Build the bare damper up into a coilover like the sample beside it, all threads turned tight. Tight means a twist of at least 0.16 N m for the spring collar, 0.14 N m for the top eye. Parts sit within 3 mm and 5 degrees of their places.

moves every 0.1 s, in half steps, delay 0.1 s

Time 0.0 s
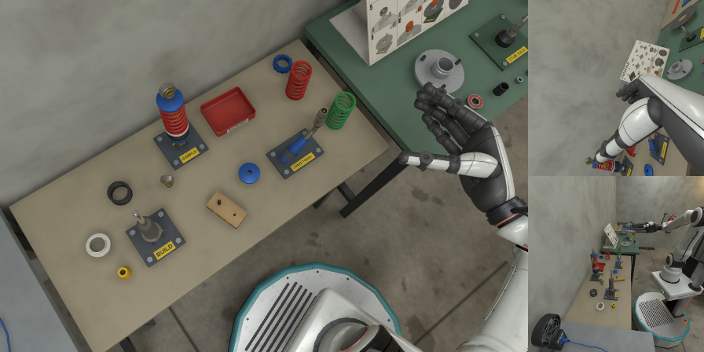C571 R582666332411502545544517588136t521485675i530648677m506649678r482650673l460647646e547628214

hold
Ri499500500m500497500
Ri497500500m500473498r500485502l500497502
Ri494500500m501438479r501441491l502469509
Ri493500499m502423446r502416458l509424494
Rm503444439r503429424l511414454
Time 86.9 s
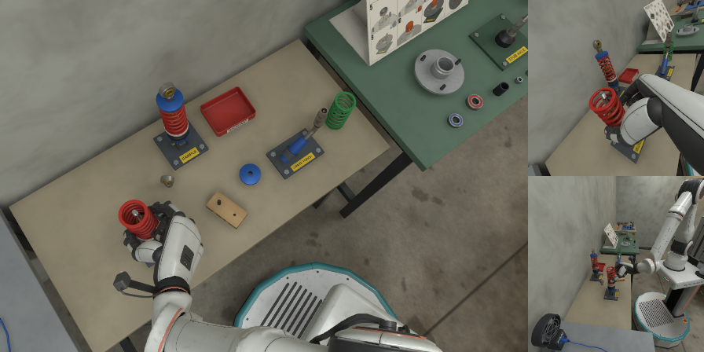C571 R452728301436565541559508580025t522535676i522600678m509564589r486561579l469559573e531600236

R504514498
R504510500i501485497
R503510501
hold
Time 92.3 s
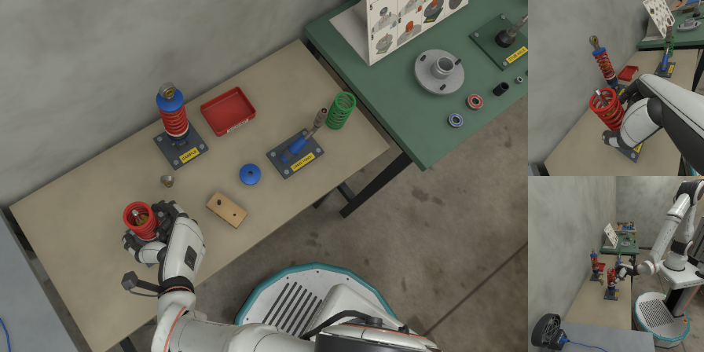C571 R453730301434563541559510580043t522522677i522611678m509562604r486557588l469555582e529601236

R550476470502512499500t500498500i500501500r500500503
R558496473503522497500i500501500r500500503
R564518482503530497500
R568536495500534496500
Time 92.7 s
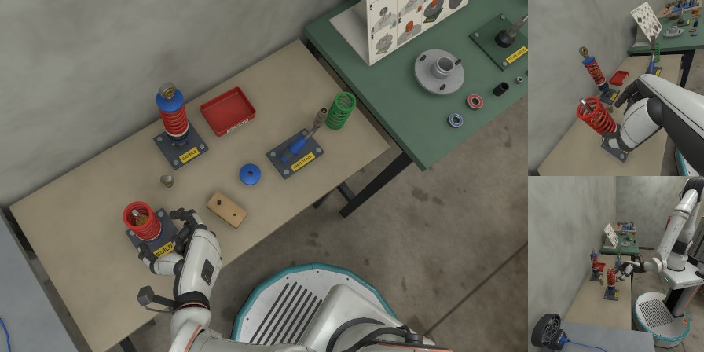C571 R464726295438563547566509575047t522519677i521613678m509562605r486557592l470555584e536598232

R572546506500534494500
R578550519501534493500
R580550529501532493500
R579546538500530496500
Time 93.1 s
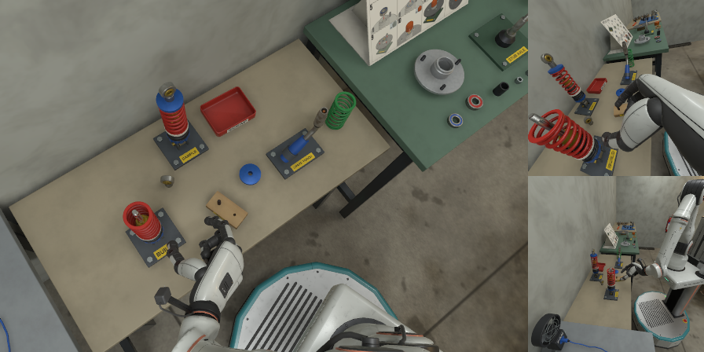C571 R480735297454565561583505556047t522519677i521614678m509562605r486557593l470555584e526602233

R578542545498528496500
R576538551498524494500
R575534553498522494500
R572532558498520496500
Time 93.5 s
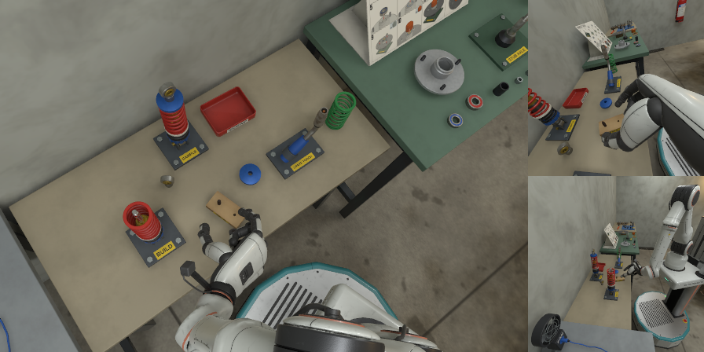C571 R498745307470566568592503538047t522519677i521614678m509562605r486557593l470555584e519607240

R569532566498518496500
R557532567498514496500
R544532564498512496500
R525526550
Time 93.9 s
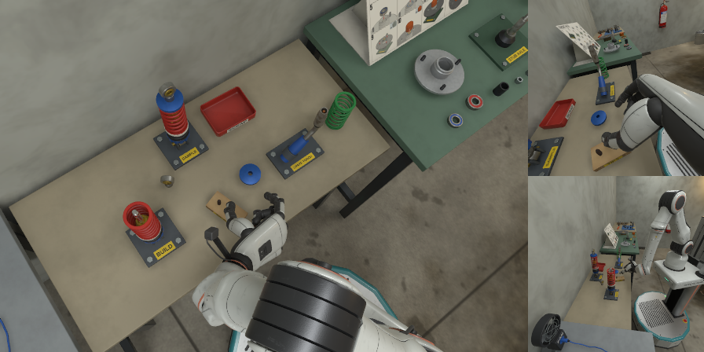C571 R512753321480568570596501526047t522519677i521614678m509562605r486557593l470555584e516612253

R510518533
R503510516
R500504506
hold
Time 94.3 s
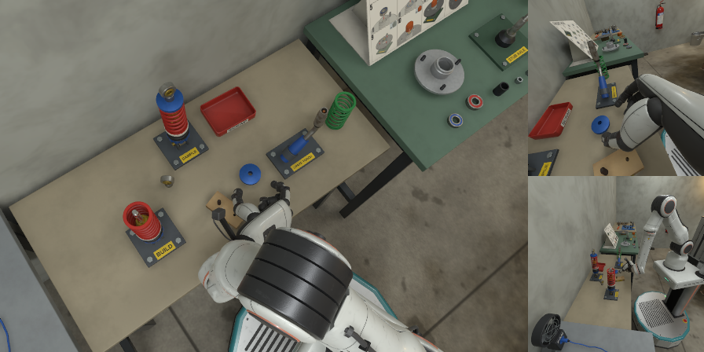C571 R516757328483569571597500524047t522519677i521614678m509562605r486557593l470555584e515616260

R501500502
hold
hold
hold
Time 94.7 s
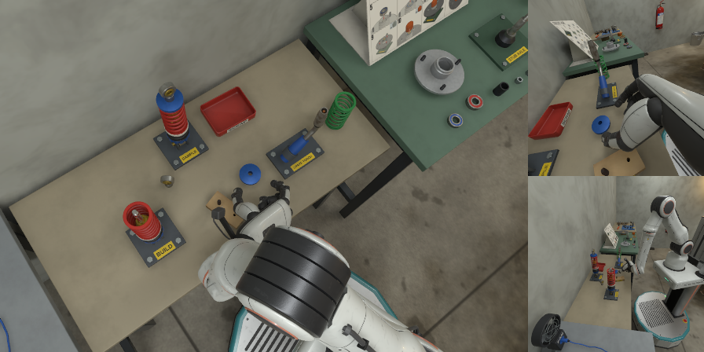C571 R516758329483568571597500524047t522519677i521614678m509562605r486557593l470555584e514616261

R498510512
R493522525
R491532536
R490536539
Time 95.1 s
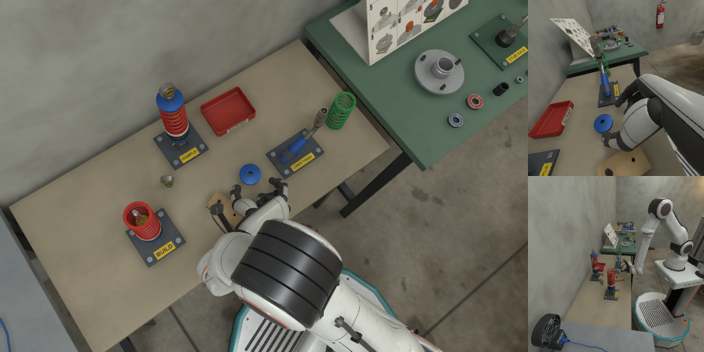C571 R515761333483568571597500524047t522519677i521614678m509562605r486557593l470555584e513619263

R492532534
R494524526
R496518521
R498514516
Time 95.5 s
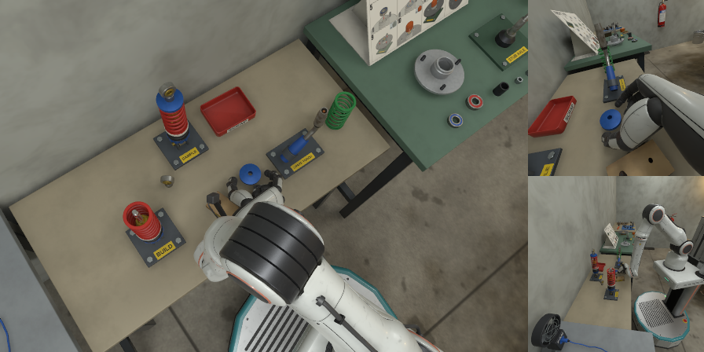C571 R513768340483568571597500523047t522519677i521614678m509562605r486557593l470555584e510626270

R499508509
hold
Rt498500500
hold
Rt498504500i499498500
Rt498509500i499492500
Rt499512500i500488500
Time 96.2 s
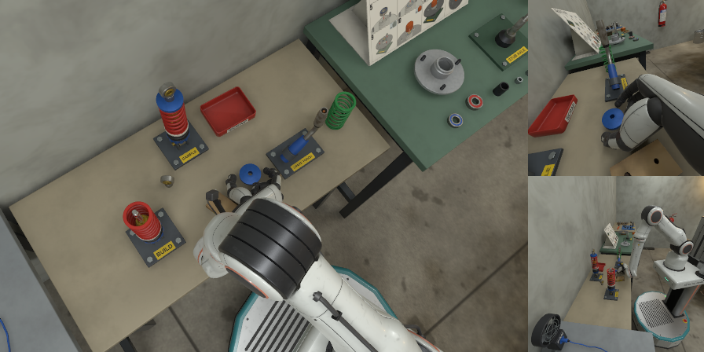C571 R512769341483568571597500524047t523519677i522614678m509562605r486557593l470555584e509628272

hold
Rt499506499i500494499m500500499r500500499l500500499
Rt499513498i501488498m500499495r500500496l500500497
Rt499518496i501483497l501500496
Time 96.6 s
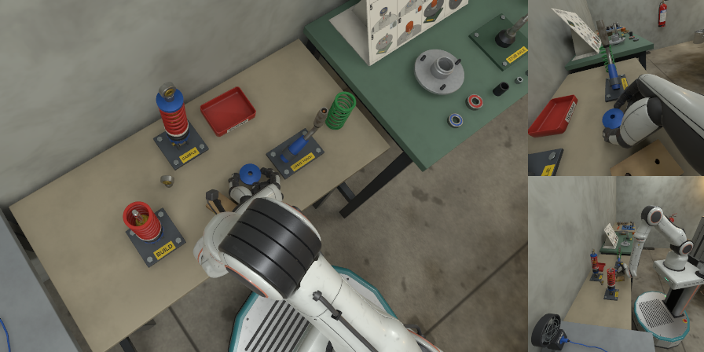C571 R512769342483568571597500524034t523529677i522605678m509562605r486557593l470555584e509628272

Rm500500495r500500496l501501496
Rt499517497i501482497m500500495r500500496l501501496
Rr500500496
Rm500500496r499501496l500501497
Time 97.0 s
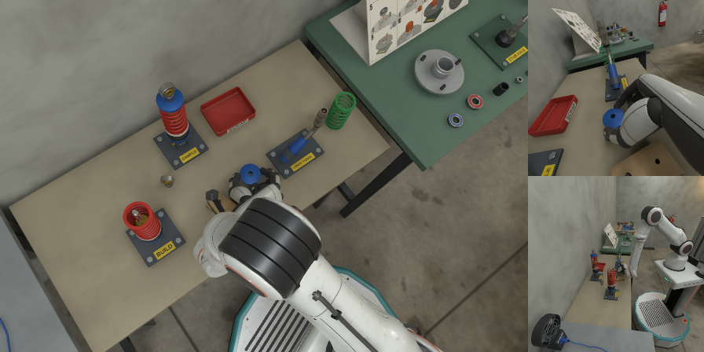C571 R512769342483568571597500524030t523531676i522604678m509562599r486557588l470556579e509628272

R502500499m500500496r499501496l500501497
R501482497
R500458496m500500496r500501496l500501497
R491434493500496500500
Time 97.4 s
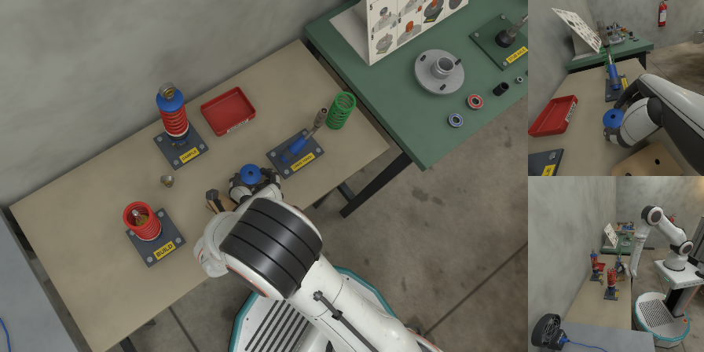C571 R512768342483568571597500524030t522531676i522604678m509562594r486558583l470558576e510627271

R479418487500490500500t502517497m500501497r500502498l500501498
R470410480500484500500
R466410475500482500500i502483497m500502498r499502499l500501499
R463412474502482499500
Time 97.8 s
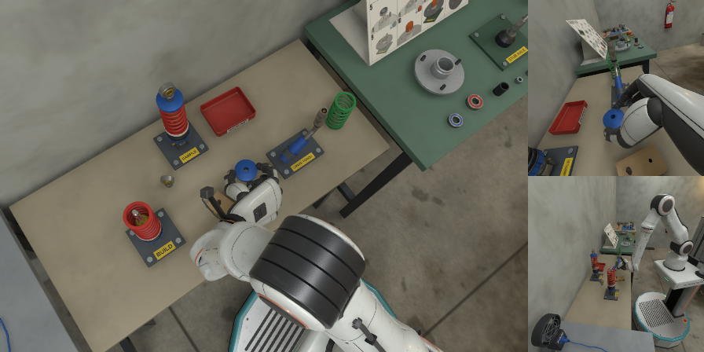C571 R508751339478569569595500531031t522531676i522604678m509563590r486559580l469559573e520613262

R461412473503482501500
R458412472501482502500
R457414470500480500500t502516497i501484497r500501499
R454416467500480500500
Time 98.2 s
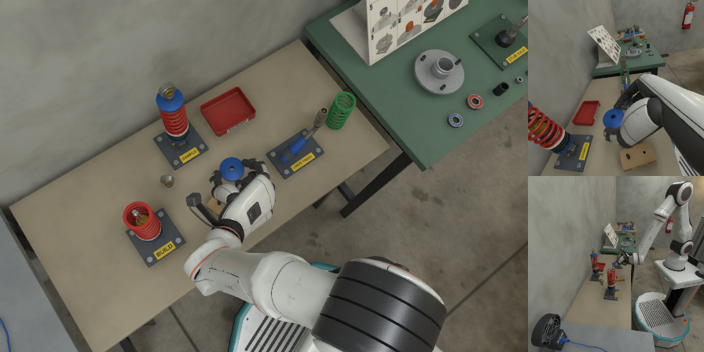C571 R498732332469569565590500543031t522531676i522604678m509564589r485560580l469559573e533601248

R451418466501480502500
R448422465501478502500
R448424463502478499500
R444428461502478499500t502515497
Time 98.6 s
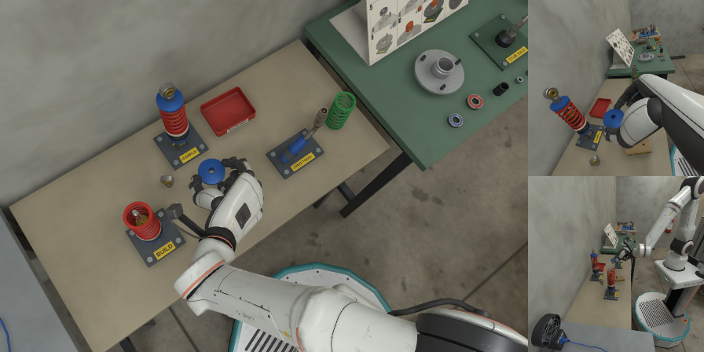C571 R487714325459569560582500557031t522531676i521604678m509564589r486561579l469559572e549594237

R441432458501478502500
R436436455499476503500
R432442453501474502500t501515497
R429454450501474502500
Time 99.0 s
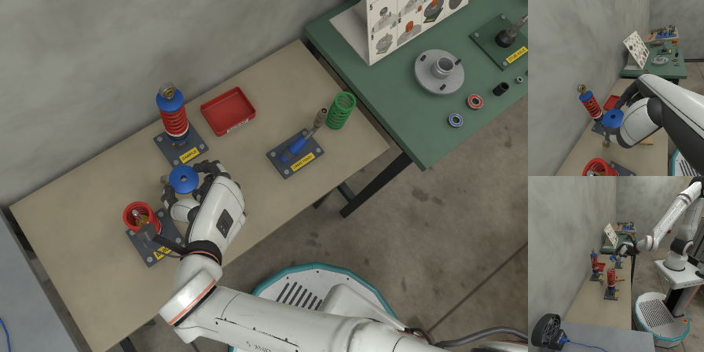C571 R474699315450569553572500569031t523531676i521604678m509564589r486561579l469559572e560592231

R426468449501474502500
R432490453501478502500
R444510459499482503500
R467524477498488501500
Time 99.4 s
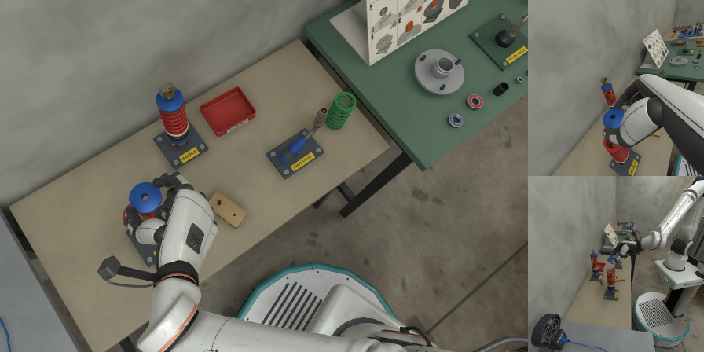C571 R458692303441568543559499581031t523531676i521604678m509564589r486561579l469559572e561592230

R487526490
R497520499501496502500
R500510500
hold
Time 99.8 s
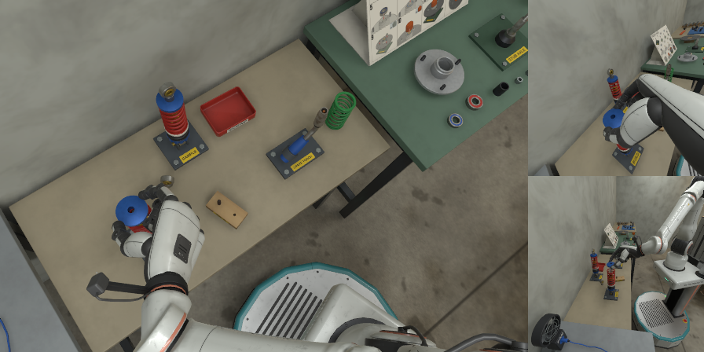C571 R453697300439568540554499584031t523531676i521604678m509564589r486561579l469559572e557593231

hold
hold
R502508506
R503518507
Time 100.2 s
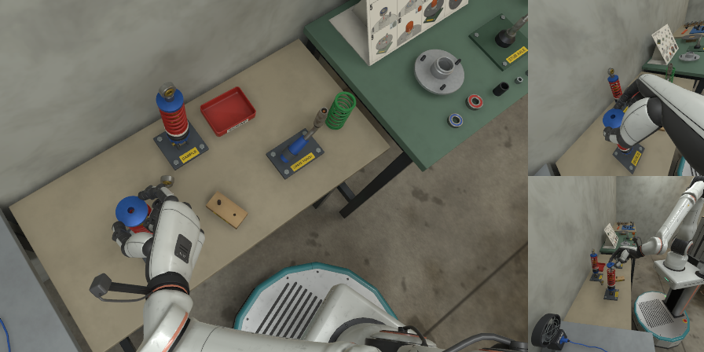C571 R453698300438568540554500584031t523531676i521604678m509564589r486561579l469559572e557593231

R502522506
R503522501
R502524499
R502526499
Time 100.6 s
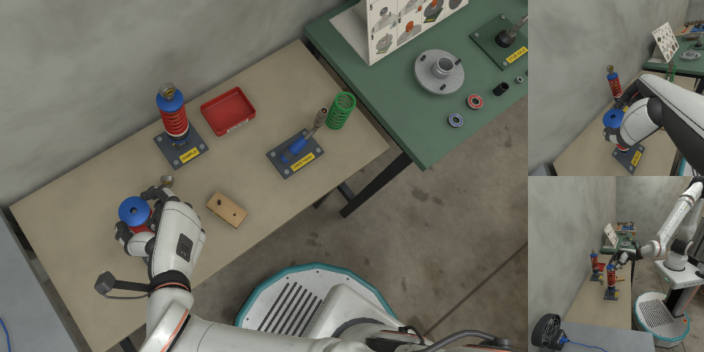C571 R453703301438568540554500584031t523531676i521604678m509564589r486561579l469559572e553593232

R502524499
R503518501t500515497i503484497
R503510501
R503504501
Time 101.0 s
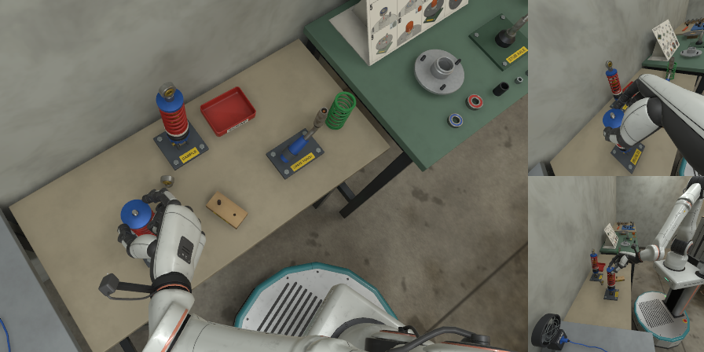C571 R453708301438568540554499584031t522531676i521604678m509564589r486561579l469559572e549594232

hold
Rt501516497i502483497
Rt501517497
hold
Rt501513498i501487498
Rt500504499i500495499
Rt500499500i500501500
Rt500499500i500501500
Rt500498500i500502500
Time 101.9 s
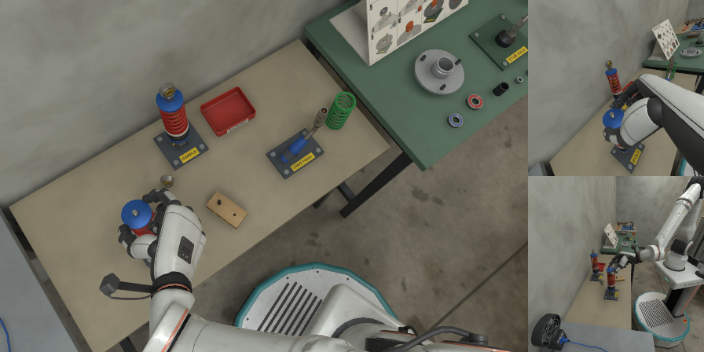C571 R453708301438568540554500584034t522530676i522605678m509564589r486561579l469559572e548594233

Rt500498500i500502500
Rt500494500i500505500m500499503r500499502l500499502
Ri500504500m500499508l500500504
Ri500502500m500497511r500497508l501498505
Rt499498500m500498510r500498505l502497508
R504496498t499497500i499502500m500500508r500496506
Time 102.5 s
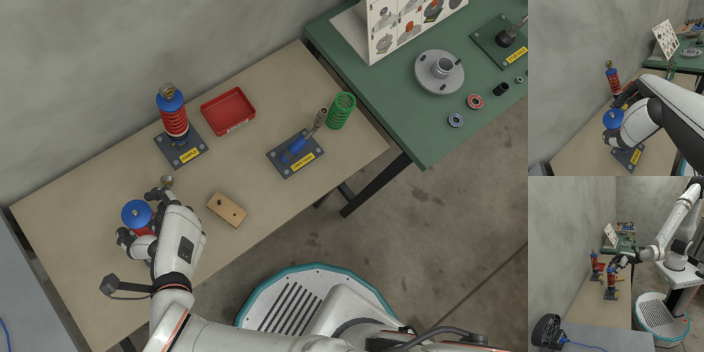C571 R453708301438568540554500584041t522523676i522610678m509562596r486559583l468559576e548594233

R516484491t499496500i499504500r500497505l500500504
R528470484m500501503r500498504l500500503
R542458487499500498500i500502500r500500503
R550456496498500496500t500505500i500497500r500502504l501499502
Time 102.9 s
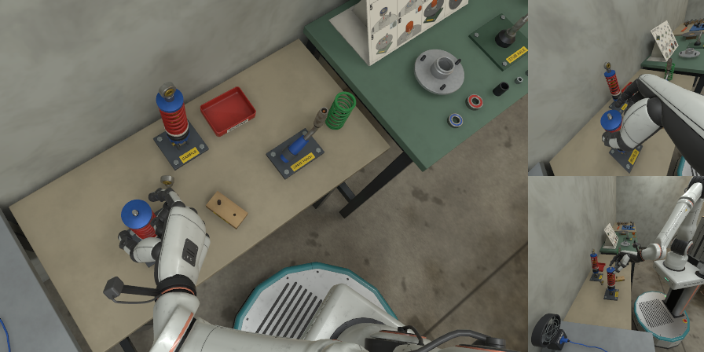C571 R456705299438568540554499584046t521520676i521613678m509562604r486555590l469556582e554593231

R557464526495496493500t500511500i500491500r500502503
R559476558493494490500t500513500i500488500
R558498580493490488500t500511500i500488500
R551518589495486487500t501500500i500497500
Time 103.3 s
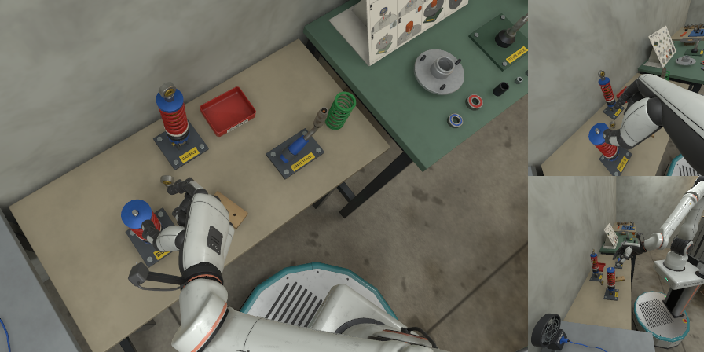C571 R468698304441572536551500586034t521529677i521606678m509562605r486557594l470556584e571592228

R542540591495484487500t501503499i501495499m500500499r500500499l500500499
R535552583498482490500t501500500i500498500m500500501r499500500l501500500
R527556569500484494500t500503500i500496500r499500500
R520552552500486496500t499503501r500500501
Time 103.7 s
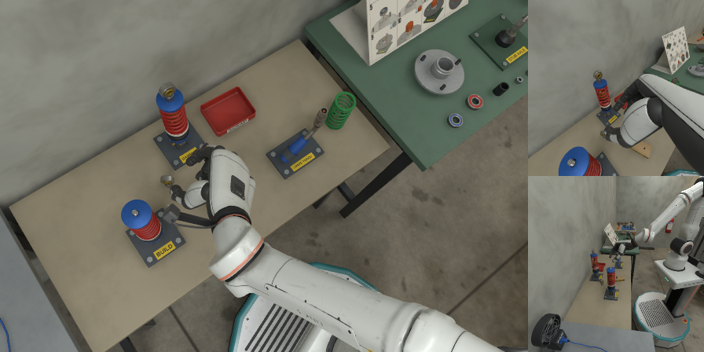C571 R477706322443579524539500592026t522533676i522599677m509562604r486557593l470556584e568592228

R513548540501486497500t500504500i500496500
R509544531501488497500t500502500i500498500r501500500
R507544527502488499500i500501500
R506542526502488499500t500502500i500498500
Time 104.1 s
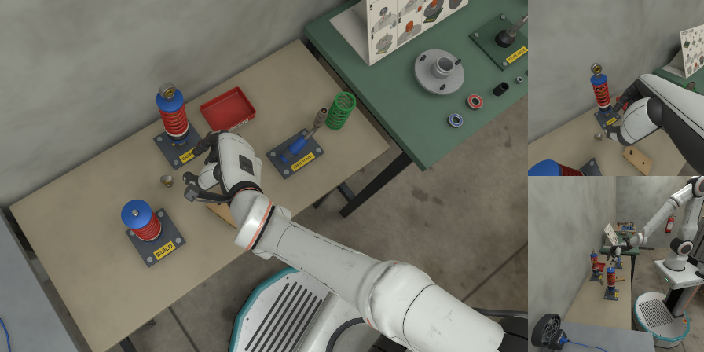C571 R479717331443580516528500596021t522537677i522596678m509562606r486557594l470555584e560593236

R506544524500488500500t501509498i501491498m500500497r500501497l500500498
R503544523501486502500t501516496i502484496m500499495r500500496l500500496
R502548521502484504500t500501500i499500500m499500500r499500500l500500501
R500554520502482504500t499493502i498507502l500500502
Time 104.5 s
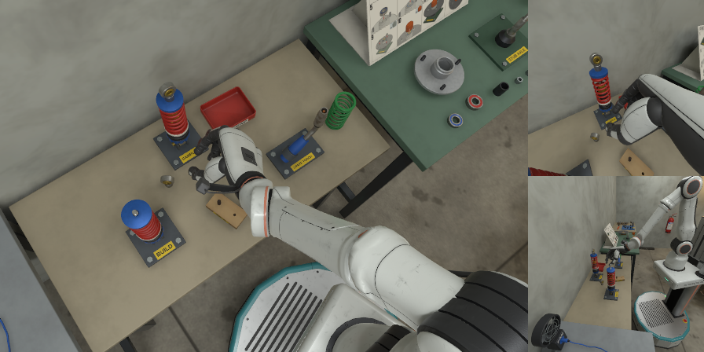C571 R480726336442580511517500598008t522545675i523588676m509562603r486557592l470556583e553595247

R497566519500478504500
R490578517500472506500r500500501
R486584513500468511500
R482578503498468512500
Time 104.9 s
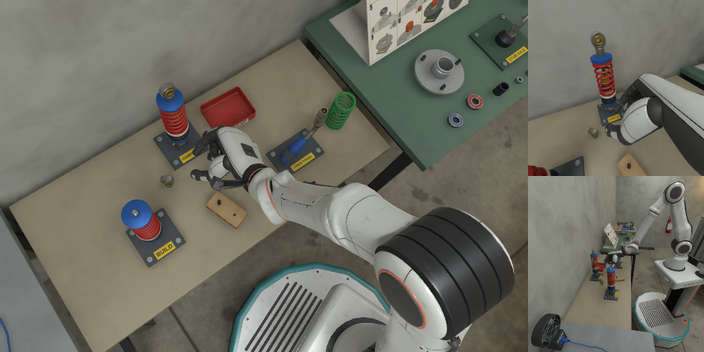C571 R479740340438579500500500600018t521539677i522594678m509562605r486557593l469556584e547602265

R479566496498474510500i500501500
R480548493499484509500
R484528494500492506500i501501500
R491514495501496502500
